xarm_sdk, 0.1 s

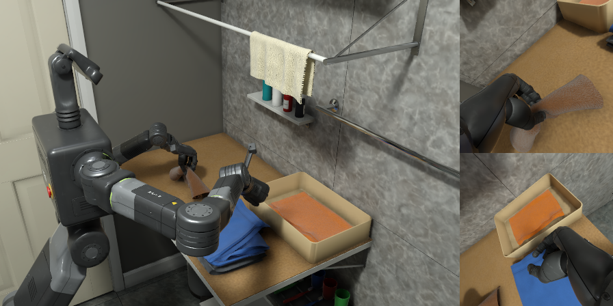R 487 -205 1032, 23 83 -51, 73 -49 -47, 6, tips 15 32 125, 15 61 125, 7 44 75, -10 41 66, -21 39 60. L 461 229 890, 6 0 -100, -100 0 -6, 11, tips 15 -30 125, 21 -57 126, 4 -56 127, -13 -49 122, -28 -49 109. Base. Camera -187 -1241 1806, 44 77 -46, 87 -50 -1
right.set_servo_cartesian([486.7, -204.7, 1031.9, -137.5, -45.8, 22.6])
right.set_gripper_position(52)
right.move_thumb(14.7, 31.7, 124.5)
right.move_index(15.4, 61.3, 125.0)
right.move_middle(6.5, 43.9, 74.7)
right.move_ring(-9.6, 40.5, 65.9)
right.move_little(-21.3, 39.3, 59.9)
left.set_servo_cartesian([461.0, 228.9, 889.6, -176.8, 0.2, -89.9])
left.set_gripper_position(97)
left.move_thumb(14.9, -30.1, 125.2)
left.move_index(20.8, -56.5, 126.4)
left.move_middle(3.6, -55.6, 126.5)
left.move_ring(-13.3, -49.2, 121.9)
left.move_little(-27.9, -49.2, 109.3)
base.move(0.0, 0.0, 0.0)

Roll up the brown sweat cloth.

right.move_thumb(14.5, 31.4, 124.3)
right.move_index(14.9, 61.5, 125.0)
right.move_little(-21.1, 39.3, 60.0)
left.set_servo_cartesian([461.3, 228.4, 893.9, -176.8, 0.1, -89.9])
left.set_gripper_position(1)
left.move_thumb(15.3, -43.2, 121.8)
left.move_index(20.4, -49.4, 124.0)
left.move_middle(4.6, -51.1, 124.2)
left.move_ring(-12.9, -48.5, 122.1)
left.move_little(-27.0, -50.1, 109.4)
base.move(0.1, 0.0, 0.0)
